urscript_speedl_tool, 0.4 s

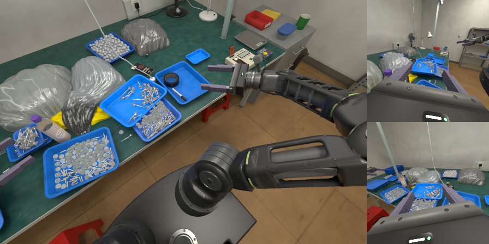R 96 452 480, -91 24 34, 33 -10 94, 86. L -529 491 189, 54 15 83, 82 12 -56, 91. Camera 779, 0 86 52, 100 0 0

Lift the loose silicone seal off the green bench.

speedl(in_tool([0.059, 0.099, 0.200, -0.20, -0.32, 0.26]), a=5) # right
rq_move(172) # right
speedl(in_tool([-0.079, 0.010, 0.096, -0.20, -0.30, 0.03]), a=5) # left
rq_move(178) # left
